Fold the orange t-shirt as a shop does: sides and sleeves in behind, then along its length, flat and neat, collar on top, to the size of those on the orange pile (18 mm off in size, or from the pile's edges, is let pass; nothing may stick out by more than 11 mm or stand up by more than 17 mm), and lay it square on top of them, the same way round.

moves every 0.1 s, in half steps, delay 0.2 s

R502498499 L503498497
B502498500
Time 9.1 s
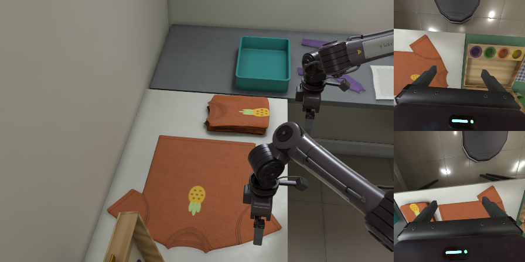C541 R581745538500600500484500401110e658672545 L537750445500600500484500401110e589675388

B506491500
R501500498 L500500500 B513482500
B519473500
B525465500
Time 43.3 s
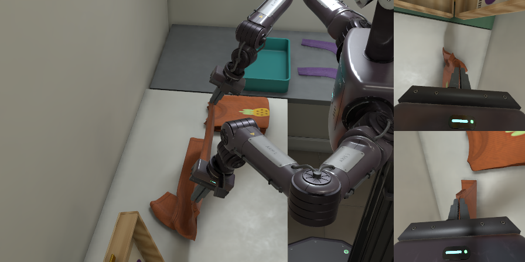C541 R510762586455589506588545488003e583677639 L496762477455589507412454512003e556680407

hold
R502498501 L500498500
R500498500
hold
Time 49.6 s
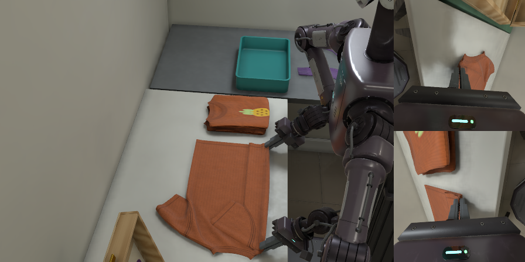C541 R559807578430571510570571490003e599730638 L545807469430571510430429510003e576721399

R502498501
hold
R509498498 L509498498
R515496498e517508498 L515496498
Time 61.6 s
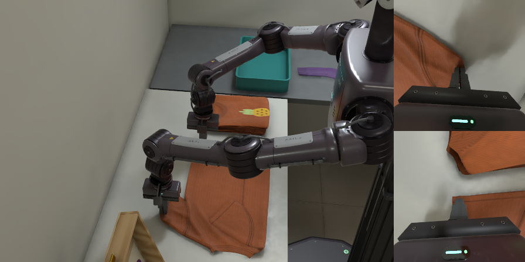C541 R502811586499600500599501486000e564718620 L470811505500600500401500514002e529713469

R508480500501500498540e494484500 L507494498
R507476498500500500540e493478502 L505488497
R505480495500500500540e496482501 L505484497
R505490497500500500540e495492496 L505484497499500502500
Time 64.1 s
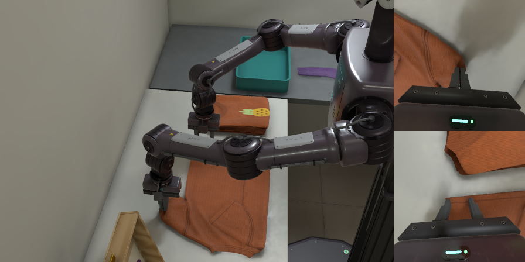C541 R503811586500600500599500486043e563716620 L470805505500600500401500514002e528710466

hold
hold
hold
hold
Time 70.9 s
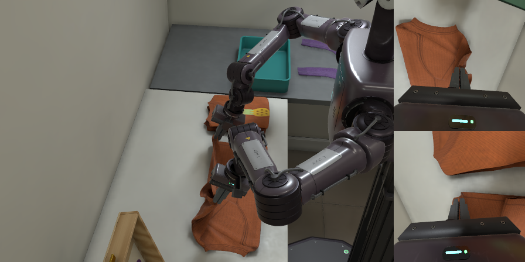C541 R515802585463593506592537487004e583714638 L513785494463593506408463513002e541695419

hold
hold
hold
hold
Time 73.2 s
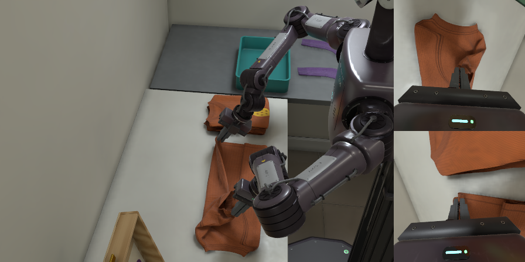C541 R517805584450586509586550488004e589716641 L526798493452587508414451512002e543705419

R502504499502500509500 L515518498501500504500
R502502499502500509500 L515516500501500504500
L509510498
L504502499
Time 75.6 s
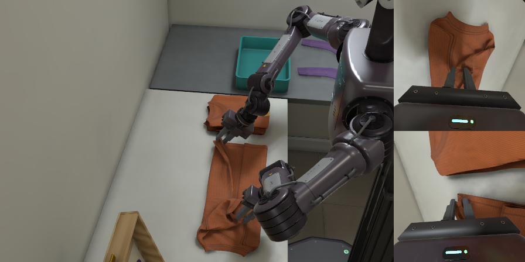C541 R517805584444582510581557489019e592716642 L531805493448585508416447512018e544707419

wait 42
L502500499500500500503
hold
R502498499 L502498499
R513496497 L509496498
R524492496 L518492496
R530490496 L522492496
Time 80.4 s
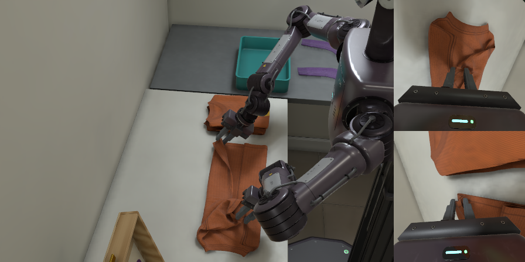C541 R518805584444582510581557489019e592716642 L531805493448585508416447512021e544707419

R531490494 L520492495
R528492495 L520492495
R528492495500500500505 L519492497500500500503
R524486494498500493500 L515486498501500496500
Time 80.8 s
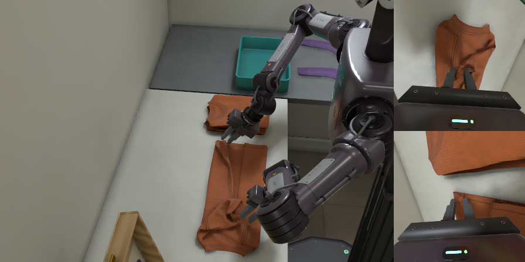C541 R523804583444582510581557489019e595715644 L535803492448585508416447511021e545708417

R522478496497500487508e490492499 L507476496500500492506
R520474495498500485500 L502474492497500489500
R518474496498500485506 L503474490497500489503e507512498
R519474497498500485500 L504474493498500491500e502502499
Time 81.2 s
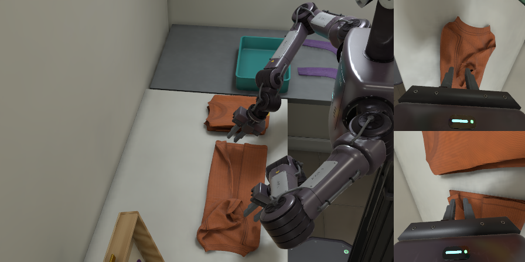C541 R529801582448585508584553488024e596714644 L538800492450586509414450512027e547710415

R519476497497500487500 L504476493498500491500e497492503
R513484497500500492500 L504484495e496494505
L502494499499500498500e497500503
hold
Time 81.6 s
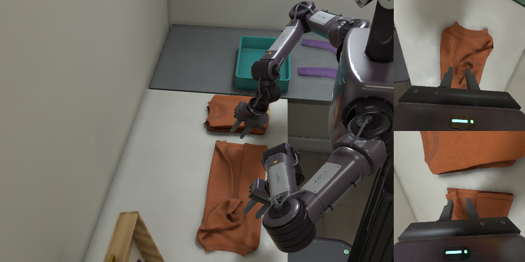C541 R532796582456590507589544488030e594712644 L538795490457590508411456512030e548710414

hold
hold
hold
R488502499499496489500 L498500499501500498500
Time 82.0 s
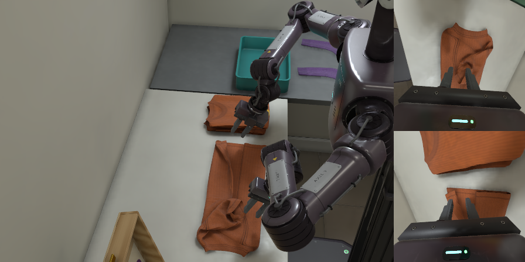C541 R533795582458591507590542488030e592712643 L538794490459591507410458513030e548710415

R474504497498492477500 L493500502499500496503
R466502495497492472500 L489502503500500494500
R466502495497492472500 L488502505500500494504
R470502496497492472500e444488470 L488502505498500493500
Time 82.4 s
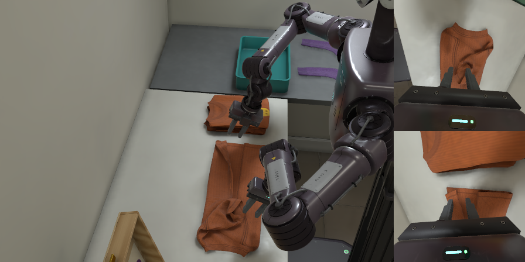C541 R529795581468595505594532491030e588712642 L537794490461592507409460513030e547710415

R472502497497490472500e439478465 L490502506498500491500
R470500496499490475500e438474460 L486502505498500491500
R470502496499492475500e438476454 L484502506499500489504
R468502495497492472500e438476448 L484504506499500489500
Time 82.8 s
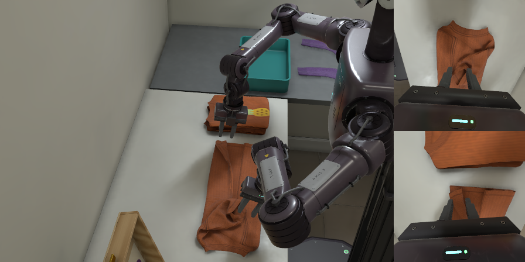C541 R522796581489599501599511497030e576710635 L534795491466594506407466513034e546709416

R470502496497492472500e441480442 L486504506499500489500
R480504497501490473500e445480437 L486502506497500489500
R493506496503488474500e446482431 L486502506496500491504
R495504496503488472500e445486419 L486502506498500491500
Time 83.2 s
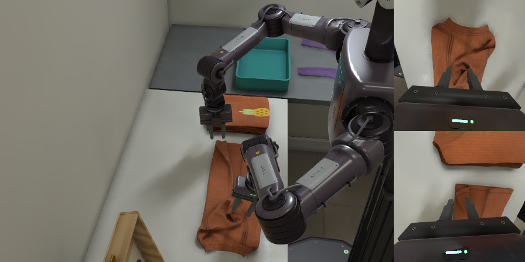C541 R515797580510599500599490503030e563704624 L530796493475597504404474513038e544709418

R497504497503490472500e449492412 L486502506500500492500
R497506495503490472500e452496396 L488502505500500492500
R499508498503488472500 L490502506498500491500
R499506498503490474500 L493502504
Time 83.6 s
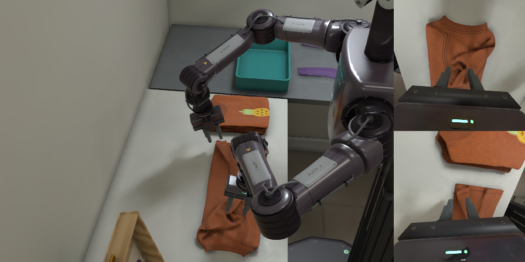C541 R513799579529596503595471511030e552701608 L527796494481598503403480514042e542708421

R499504498502492478500 L495500503499500496503e491490512
R495500496 L498500501e491484510
R501504496 L499500502e493488511
R511512505500500500500 L503502503e496496505
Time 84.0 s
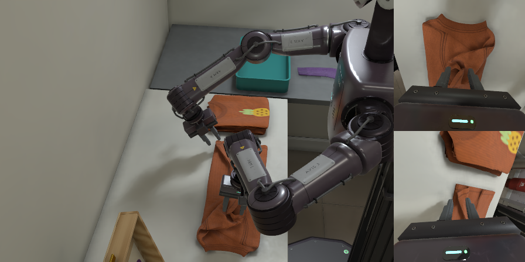C541 R512801579548588508586452517030e545704581 L524797495486599502402486514042e540707423

R513518506 Le499502504
R510514503 L502502501
R510512501
R510508501 L502502501
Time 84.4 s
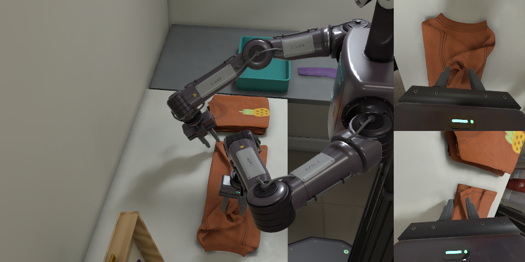C541 R512803578548587509585451518030e546707576 L524798495486599502402486514045e539706424

hold
hold
hold
L502498501
R508498502
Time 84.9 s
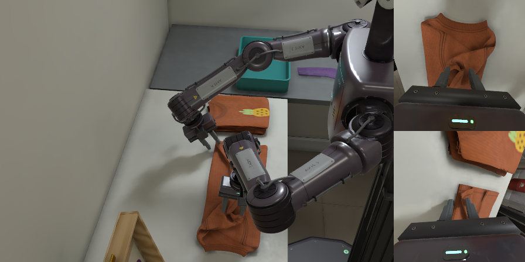C541 R512805578548587509585451518030e546709576 L524798495486599502402486514045e540706424

R512496503
hold
hold
hold
hold
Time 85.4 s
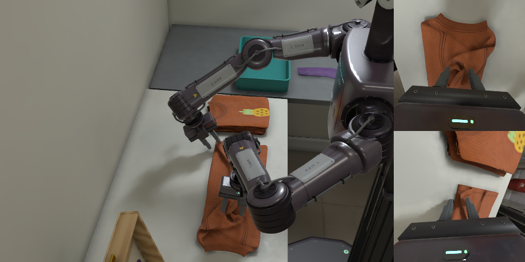C541 R513805578548587509586451518030e546708578 L524798495486599502402486514045e540706424

hold
R512500501
R518502503
R517502505
R517502505e498490514
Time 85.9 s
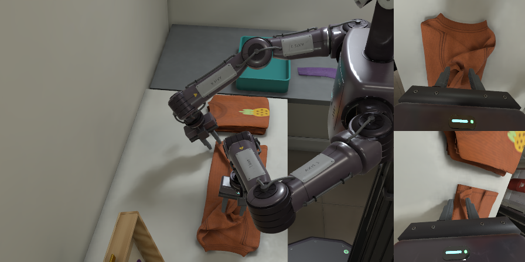C541 R513805578548587509585451518030e546707578 L524798495486599502402486514045e540706424

R517500505e498486514
R519498505e500488516
R520498503e498488514
R518498503
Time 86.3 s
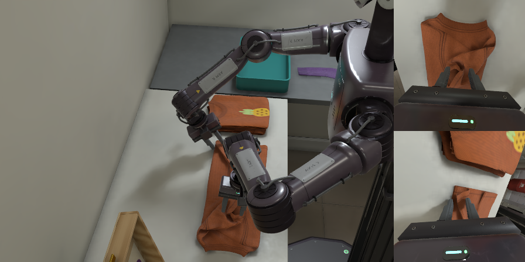C541 R516806579548587509585451518030e546704584 L524798495486599502402486514045e540706424

R517498505
R516498502
R514494504
R510492501
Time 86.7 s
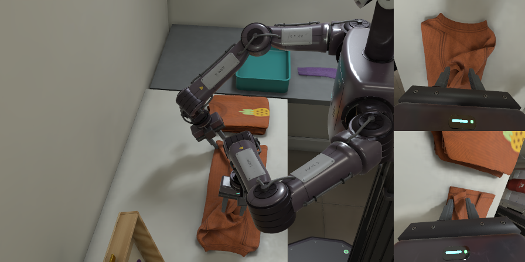C541 R519806580548587509585451518030e546701588 L524798495486599502402486514045e540706424

R510490501
R510490501
hold
hold
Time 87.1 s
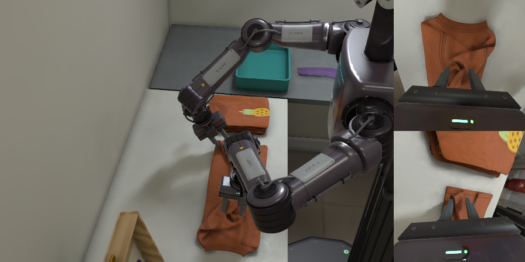C541 R521804580548587509586451518030e546699591 L524798495486599502402486514045e540706424

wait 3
R500500500
hold
hold
R504498501
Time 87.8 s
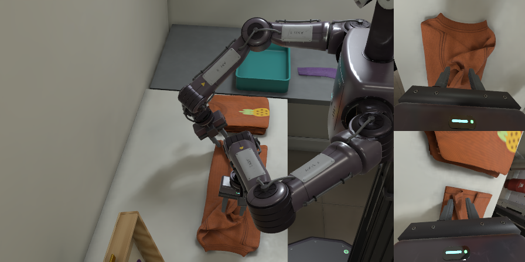C541 R521804580548587509585451518030e546699592 L524798495486599502402486514045e540706424

hold
L502498501500500500494
L499504504499500496500
R504500501 L496512507498500493489
L496514507498500491500
L496514507498500491500
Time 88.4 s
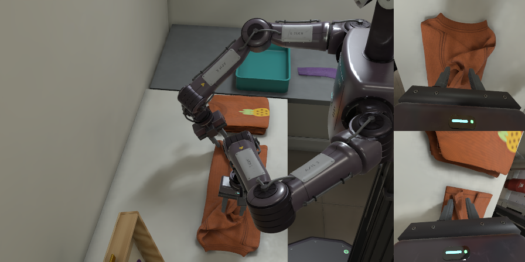C541 R521804580548587509586451518030e546699591 L524799495487599502402487514039e539706424

R506500502 L498512506
L501512502
L504512499
L502512499
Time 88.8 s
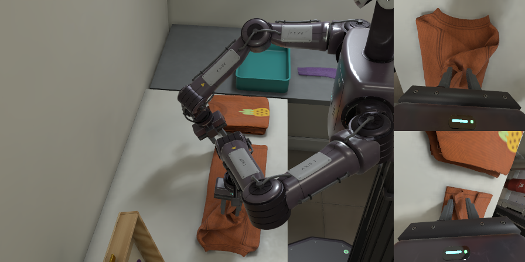C541 R521804580548587509585451518030e546699591 L522802496493600501401493514034e538708428

R504500501 L500512500
L502512501
hold
hold
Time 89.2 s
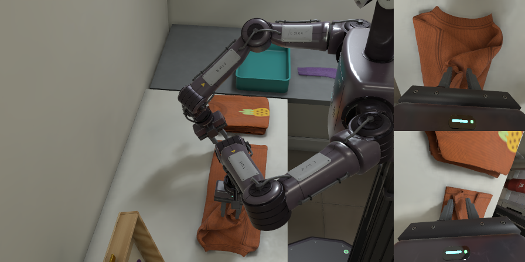C541 R521804580548587509586451518030e546699592 L522805496493600501401493514034e538709428

R504498499500500500494 L502498501500500500493
hold
R504500501 L502498501500500500493
hold
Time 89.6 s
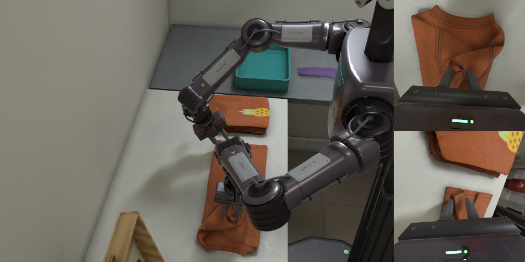C541 R521805580548587509585451518030e546699592 L523806496493600501401493514034e538710428

hold
hold
R504498501500500500494 L502500501500500500493
hold
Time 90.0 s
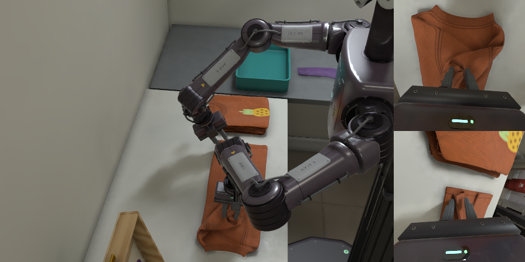C541 R521805580548587509585451518024e546700591 L523806496493600501401493514027e538710428

L502498501500500500493
L502498501
hold
hold
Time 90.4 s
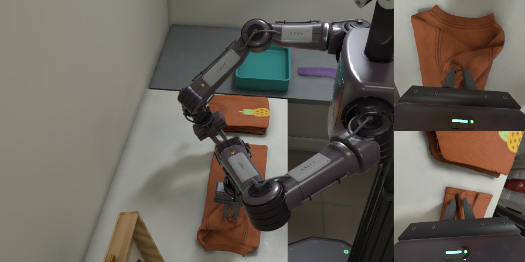C541 R521805580548587509585451518018e546700591 L523806496493600501401493514020e538710428

R504498499500500500494 L502498501500498500491
hold
hold
hold
R504498501499500502488 L502500501500502500495
